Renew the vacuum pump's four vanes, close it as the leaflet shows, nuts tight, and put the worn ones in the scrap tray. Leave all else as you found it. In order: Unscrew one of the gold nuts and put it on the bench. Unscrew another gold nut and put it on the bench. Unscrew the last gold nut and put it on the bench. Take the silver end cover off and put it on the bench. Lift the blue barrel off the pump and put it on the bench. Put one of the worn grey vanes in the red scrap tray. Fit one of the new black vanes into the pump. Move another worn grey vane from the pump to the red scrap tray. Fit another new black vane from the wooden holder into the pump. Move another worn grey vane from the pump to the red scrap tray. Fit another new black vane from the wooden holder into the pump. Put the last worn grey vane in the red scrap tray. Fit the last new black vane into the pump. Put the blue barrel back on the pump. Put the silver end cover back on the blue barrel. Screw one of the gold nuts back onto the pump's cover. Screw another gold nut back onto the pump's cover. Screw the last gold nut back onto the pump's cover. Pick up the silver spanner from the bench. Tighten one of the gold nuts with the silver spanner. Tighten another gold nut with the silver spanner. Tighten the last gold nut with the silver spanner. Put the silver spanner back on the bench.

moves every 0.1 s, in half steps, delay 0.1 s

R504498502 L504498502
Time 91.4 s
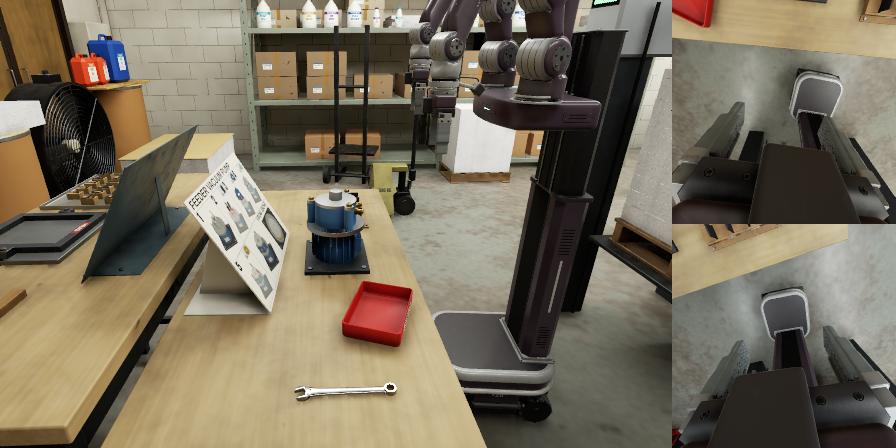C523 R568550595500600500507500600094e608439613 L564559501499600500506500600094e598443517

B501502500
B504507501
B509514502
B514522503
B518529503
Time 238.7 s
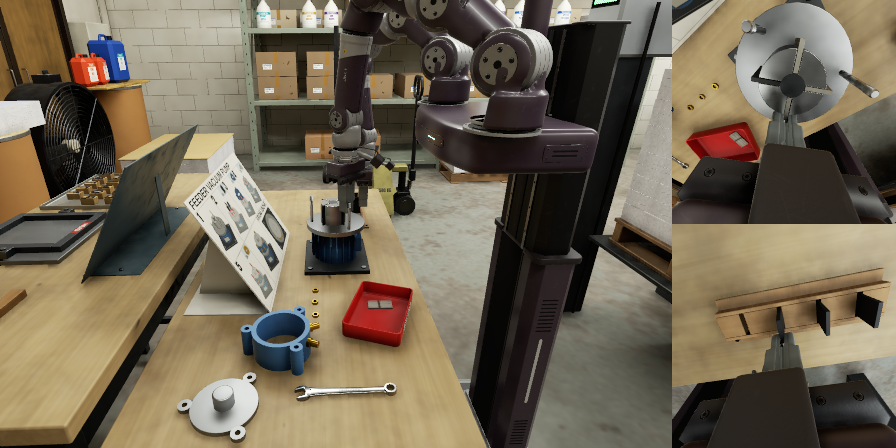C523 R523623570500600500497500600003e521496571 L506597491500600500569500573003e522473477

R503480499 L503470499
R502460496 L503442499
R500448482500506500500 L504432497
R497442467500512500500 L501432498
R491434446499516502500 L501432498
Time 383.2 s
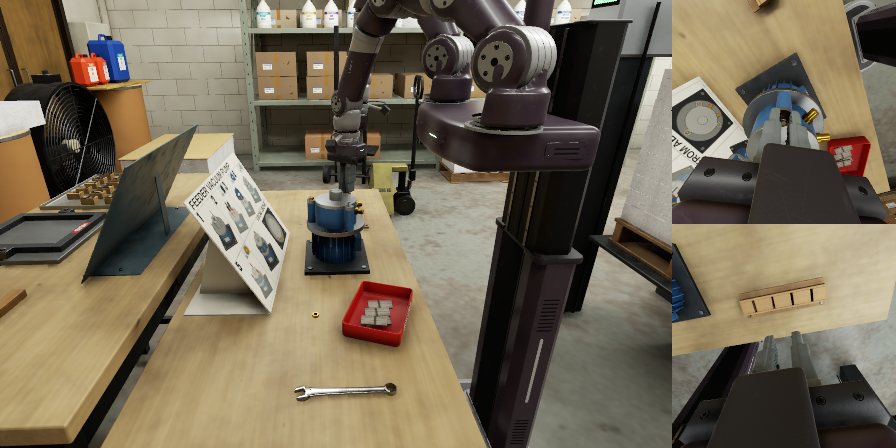C523 R518581577500600500498500600020e531456564 L507590514500600500573500432012e531475484

L497500496500606500500
L497500496500606500500
L497500496500604500500
L497500496500596500510
L499500497500560500508
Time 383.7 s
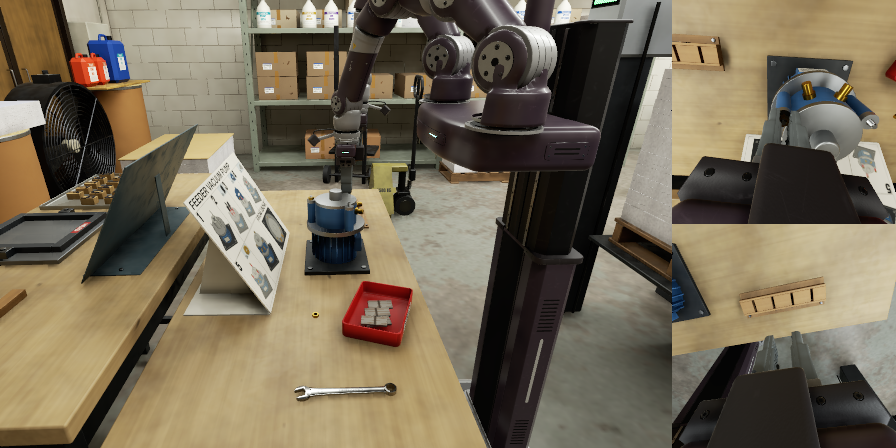C523 R518581577500600500498500600020e531456564 L507590514500600500473500404022e531475483

L499500497500520500500
hold
L503498499500492500500
L503498499500456500500
L503498499501416503500
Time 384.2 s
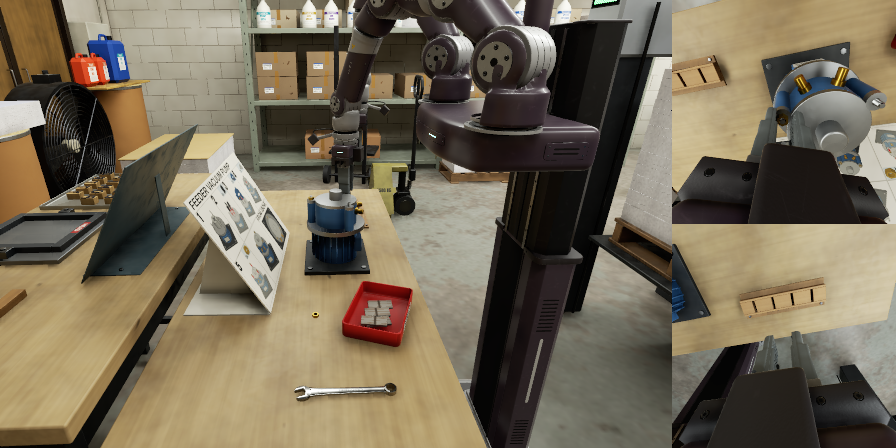C523 R518581577500600500497500600020e531456564 L506591514500600499471500404020e531476484

L501498498499398502500
L502498496500394500500
L502498496500394500500
L503498499499394502500
L503498499499396502500
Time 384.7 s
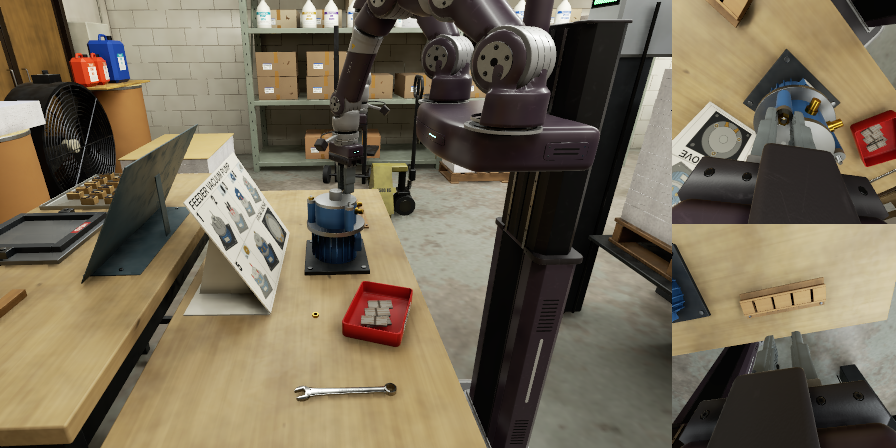C523 R518581577500600500498500600020e531456564 L506591513500600500563500422020e531475483

L503498499500396500500
L501498498500396500500
L502498496500394500500
L504498497499394502500
L503498499499396502500
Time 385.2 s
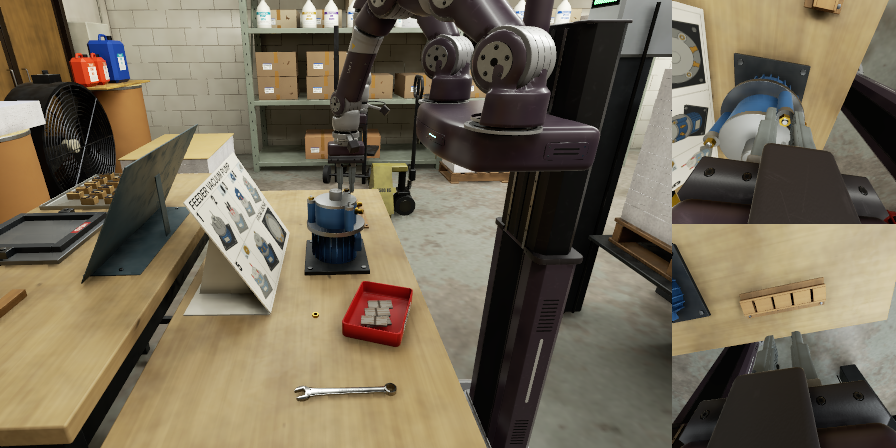C523 R518581577500600500498500600020e531456564 L506591514500600500599500512020e531475483

L503498499500396500500
L502500496500394500500
L502500496500394500500
L501498498500396500500
L501498498499396502500
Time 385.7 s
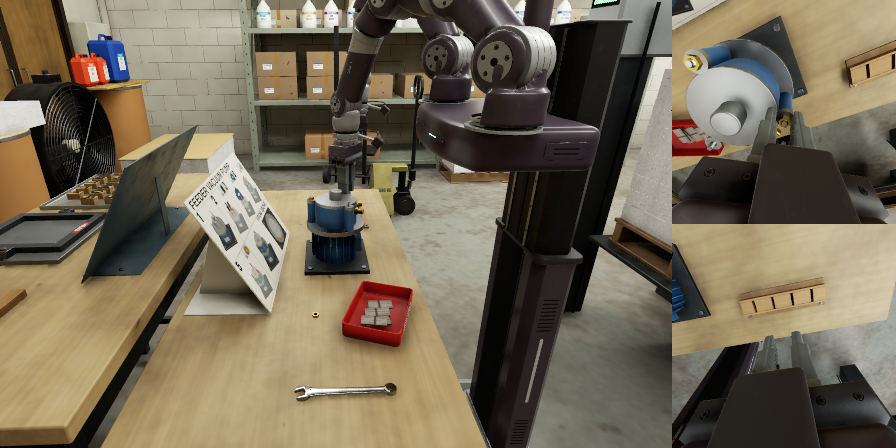C523 R518581577500600500498500600020e531456564 L506591514500600500534500594020e531476483

L504498497499394502500
L504498497502396501500
L503498499502396501500
L501498498500394500500
L501498498500394500500
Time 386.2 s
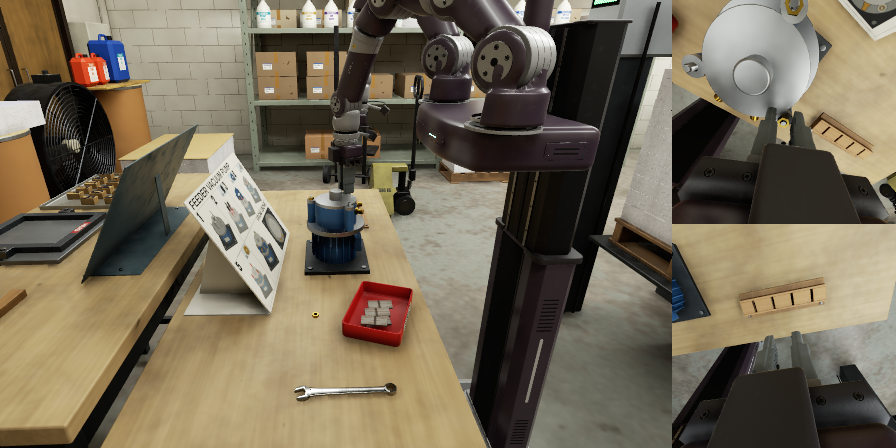C523 R518581577500600500498500600020e531456564 L506591514500600500447500585020e531475483

L503498499499396502500
L504498497499396502500
L504498497499396502500
L501498498500402500500
L501498498500440500500
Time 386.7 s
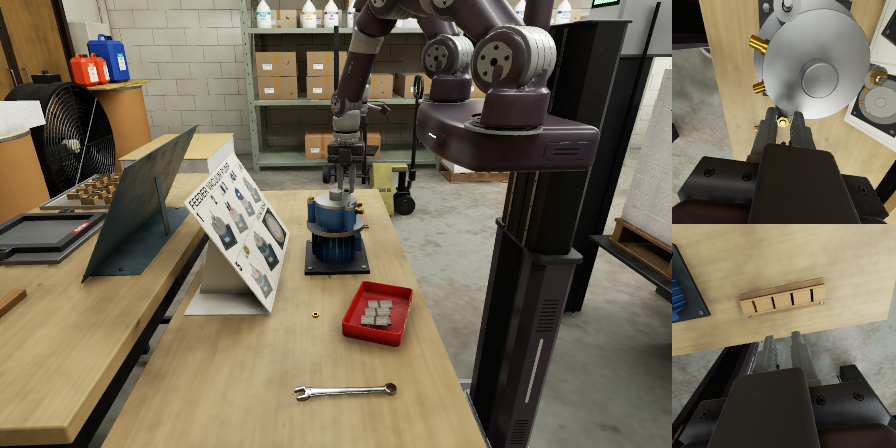C523 R518581577500600500498500600020e531456564 L506591514500600500400500502020e531476483

L501500498500480500500
Le495492509
L503498499502500501480
hold
L499498497
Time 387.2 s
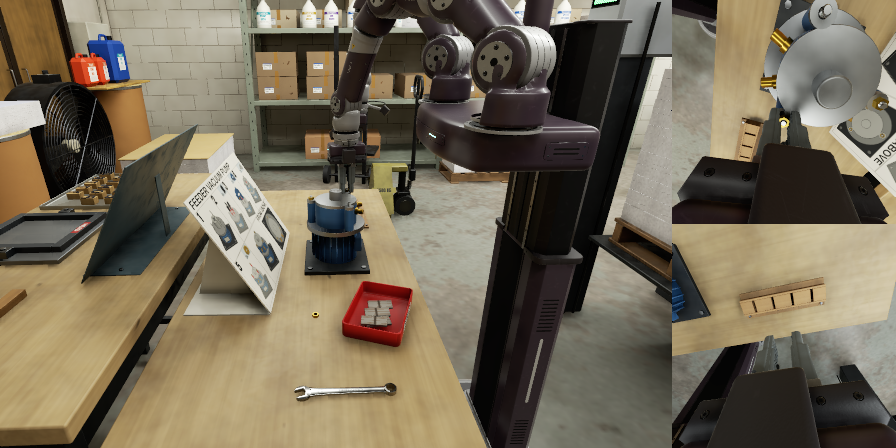C523 R518581577500600500498500600020e531456564 L507591514500600500401500484012e531475484

hold
hold
hold
L499498497499546502500
L499498497500590500500
L499498497500604500500
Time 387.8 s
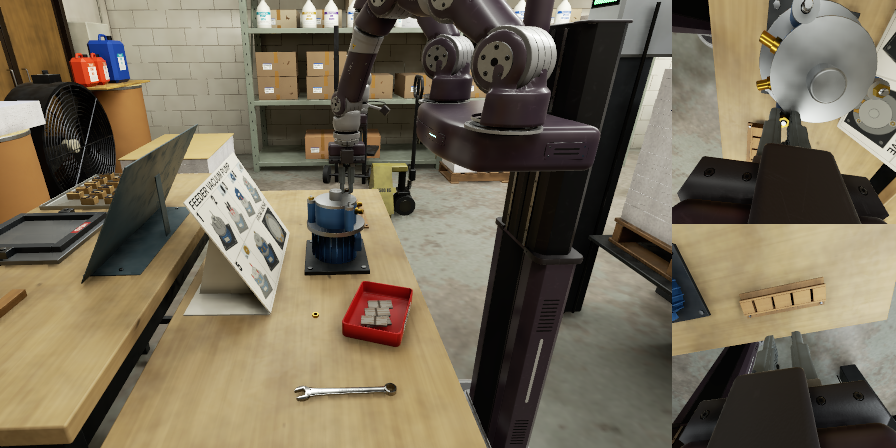C523 R518581577500600500498500600020e531456564 L507591514500600500400500507012e531475484

L499498497500606500500
L499498497500606500500
L501498498501606498500
L501498498501606498500
L501498498500608500500
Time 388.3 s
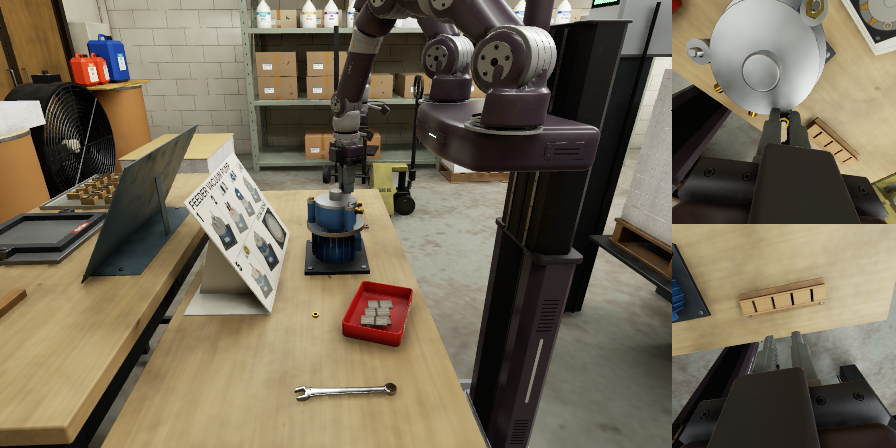C523 R518581577500600500498500600020e531456564 L507591514500600500452500588012e531475484

L499498497500608500500
L499498497500606500500
L499496497500604500500
L499496497500604500500
L499496497500604500500
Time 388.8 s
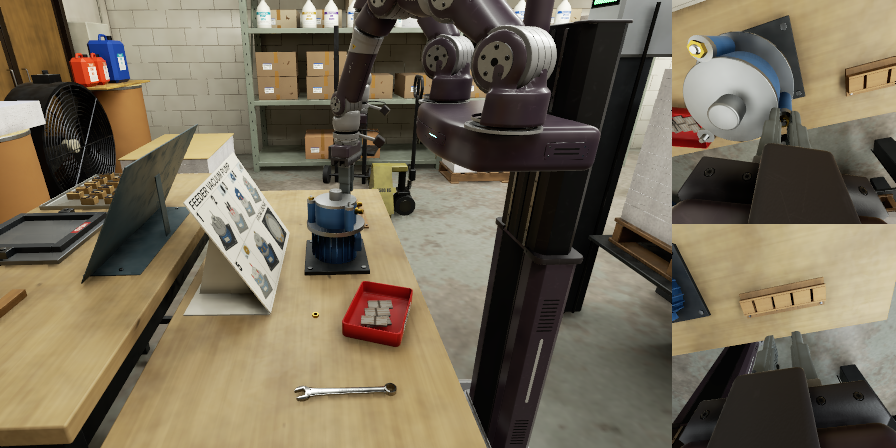C523 R518581577500600500498500600020e531456564 L507591514500600500549500587012e531475484

L500496496500606500500
L500496496501606498500
L500496496501606498500
L500496496500604500500
L500496496500604500500
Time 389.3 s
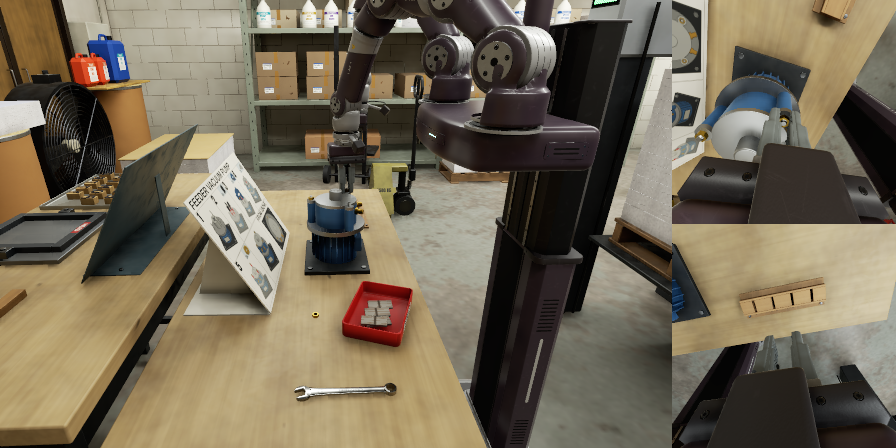C523 R518581577500600500498500600020e531456564 L507591514501600500600499495012e531476484

L499496497502606501500
L499496497502606501500
L499496497500604500500
L499496497500606500500
L499496497502606501500
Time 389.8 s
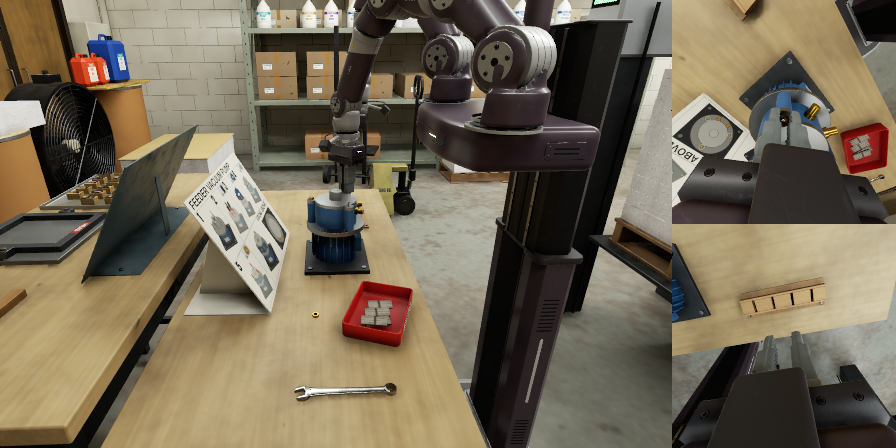C523 R518581577500600500497500600020e531456564 L507591514501600500549499413012e531476484

L499496497502604501500
L499496497502604501500
L499496497500598500510
L499496497500560500508
L499496497500522500500
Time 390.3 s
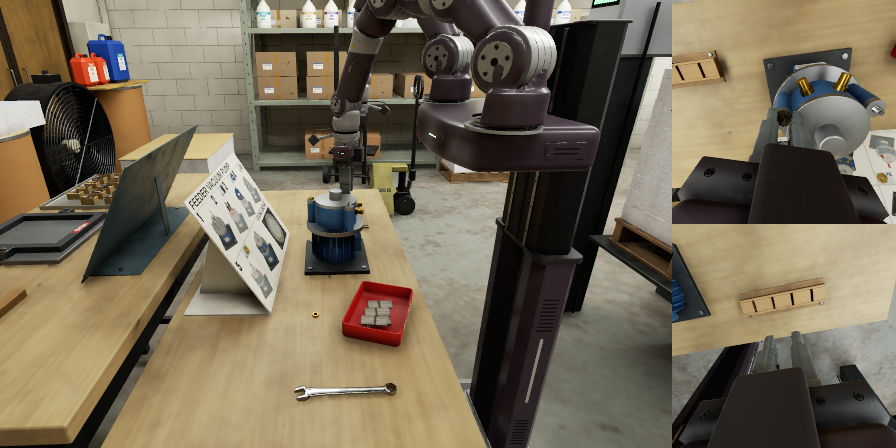C523 R518581577500600500498500600020e531456564 L506591514500600500468500405022e531476484

hold
L504500497502492501500
L504500497501454503500
L503498499499414502500
L503498499500398500500
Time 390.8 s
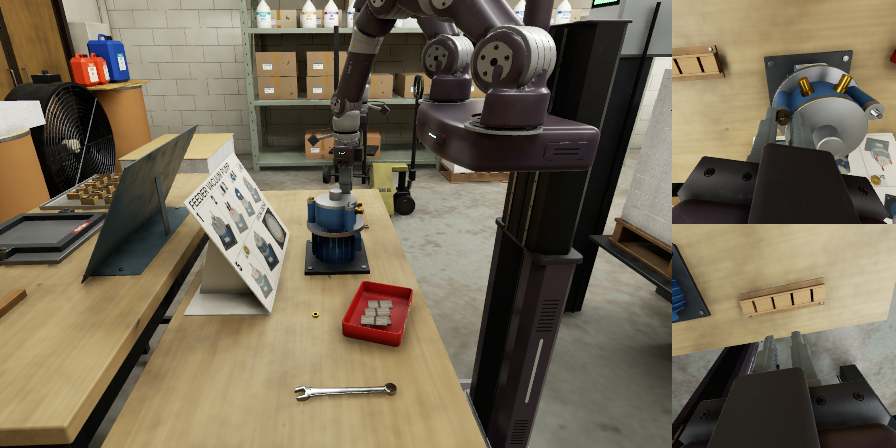C523 R518581577500600500498500600020e531456564 L506591514500600500487500401020e531475484

L502498496500396500500
L502498496500394500500
L501498498500394500500
L503498499499396502500
L503498499499396502500
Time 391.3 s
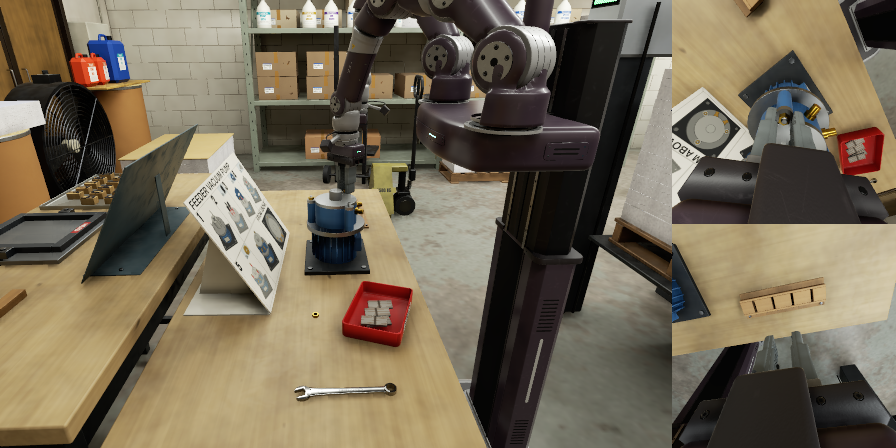C523 R518581577500600500498500600020e531456564 L506591514500600500583500444020e531475484

L503498499500394500500
L501498498500394500500
L502498496500394500500
L502498496500396500500
L503498499500396500500
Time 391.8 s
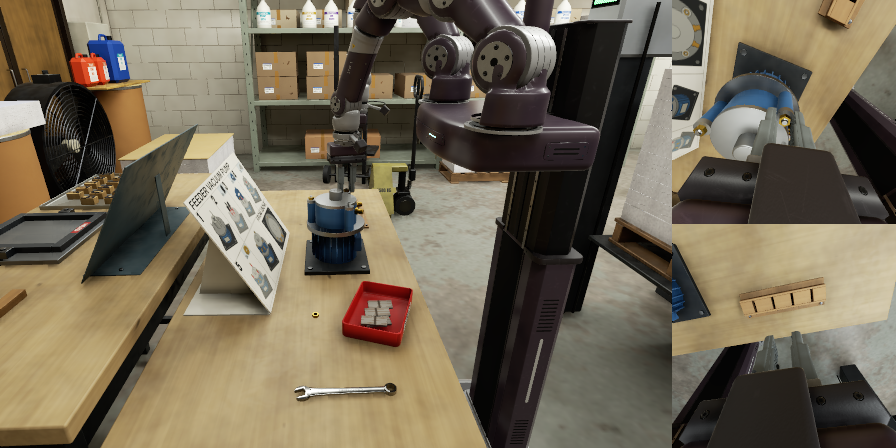C523 R518581577500600500498500600020e531456564 L506591514500600500595500531020e531475483

L503498499500396500500
L501498498499394502500
L501498498499394502500
L504500497500396500500
L504500497500396500500
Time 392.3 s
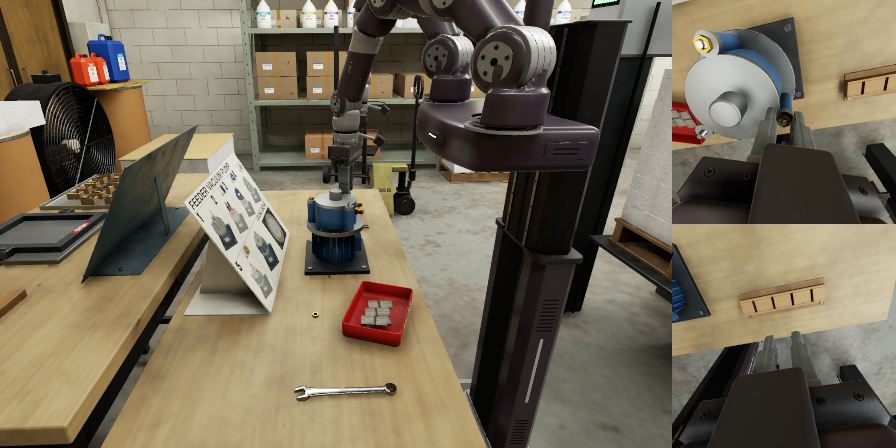C523 R518581577500600500498500600020e531456564 L506591514500600500524500597020e531475484

L501498498500396500500
L501498498499396502500
L504498497499394502500
L504498497502394501500
L501498498502394501500
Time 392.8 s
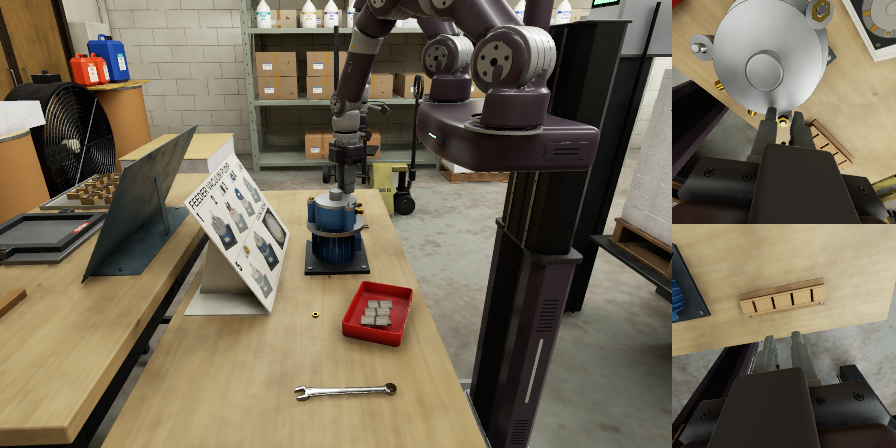C523 R518581577500600500498500600020e531456564 L506591514500600500431500572020e531476484

L501498498499396502500
L503498499499396502500
L504498497500402500500
L502498496500440500500
L501498498500480500500
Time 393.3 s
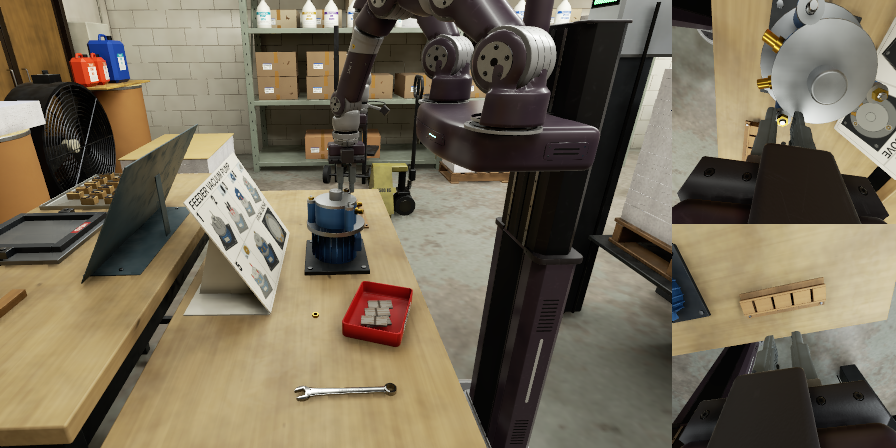C523 R518581577500600500498500600020e531456564 L506591514500600500401500487020e531476483

hold
L504498497500500500480
L504500497
hold
hold
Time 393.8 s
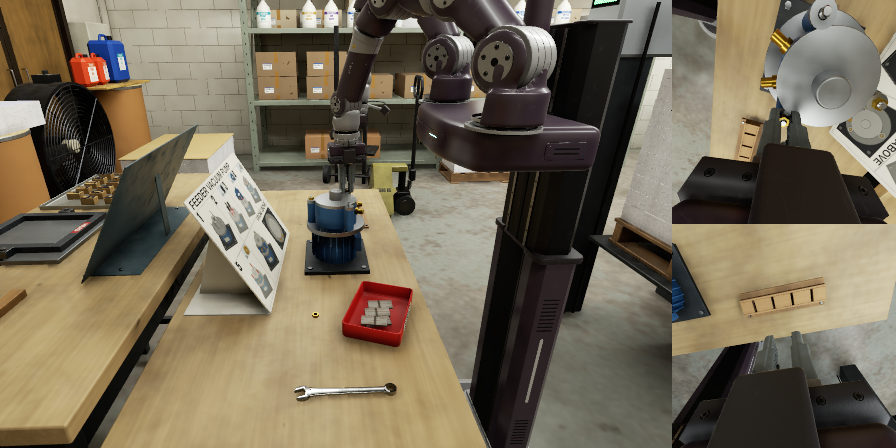C523 R518581577500600500498500600020e531456564 L507591514501600500401501483012e531476483

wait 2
L498500499502546501500
L498500499502594501500
L500500500502608501500
L500500500500608500500
L501500498500610500500
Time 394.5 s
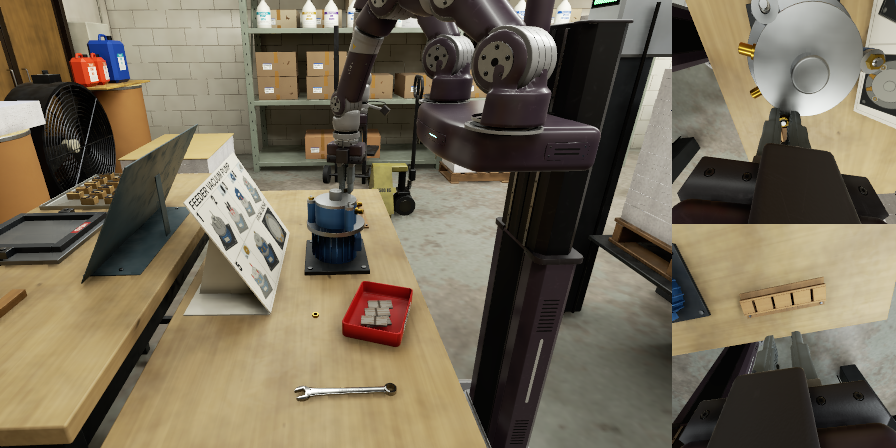C523 R518581577500600500498500600020e531456564 L507591514500600500407500537012e531476483

L501500498503610499500
L501500498501610498500
L501500498500608500500
L501500498500608500500
L501500498500608500500
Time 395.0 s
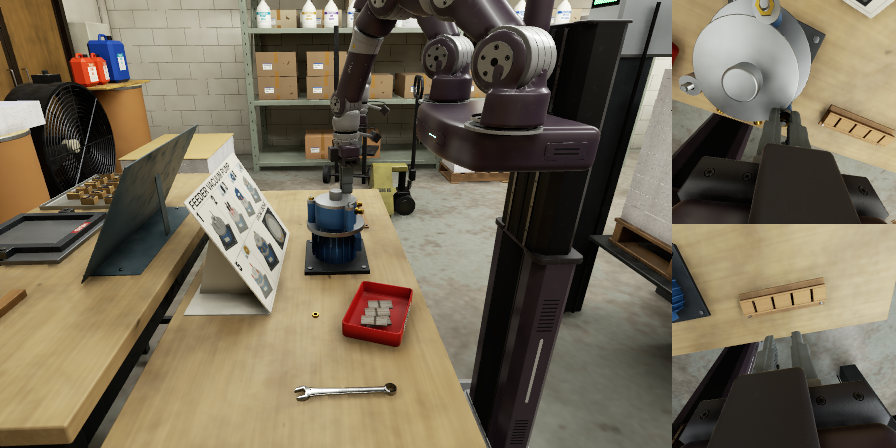C523 R518581577500600500498500600020e531456564 L506591514500600500486500599012e531476483

L502500496500608500500
L502500496500608500500
L502500496501608498500
L502500496501608498500
L500500496500608500500
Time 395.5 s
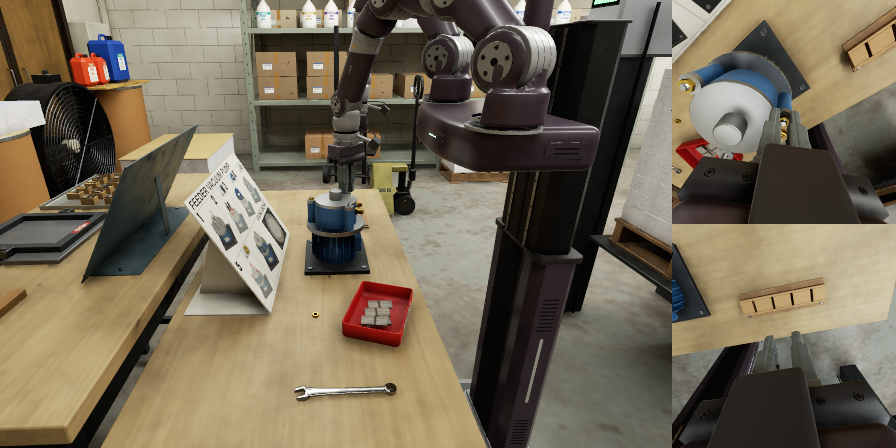C523 R518581577500600500498500600020e531456564 L506591514500600500578500563012e531476483

L500500496500608500500
L500500496500608500500
L500500496500608500500
L500500496500608500500
L500500496500608500500
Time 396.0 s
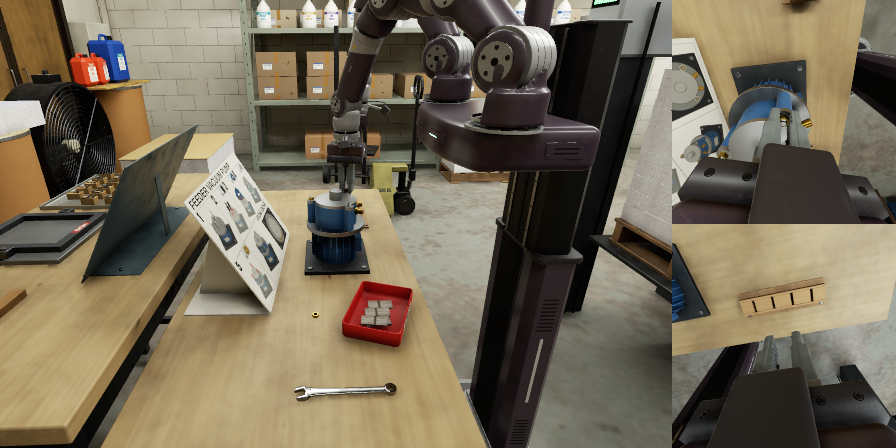C523 R518581577500600500498500600020e531456564 L507591514500600500594500465012e531476483

L498500495500608500500
L497500496500608500500
L497500496500608500500
L497500496500608500500
L497500496500608500500
